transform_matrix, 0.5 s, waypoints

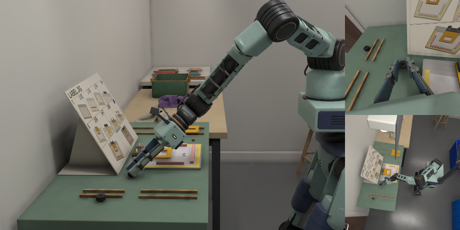R 653 248 29, 70 28 -65, 38 -93 1, 24. Base. Camera 424 1607 514, 8 -97 -23, -100 -7 -2
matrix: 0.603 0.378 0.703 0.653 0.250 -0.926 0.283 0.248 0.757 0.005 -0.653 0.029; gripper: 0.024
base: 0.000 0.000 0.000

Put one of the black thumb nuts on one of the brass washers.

matrix: 0.607 0.368 0.704 0.653 0.242 -0.930 0.277 0.248 0.757 0.003 -0.654 0.065; gripper: 0.000
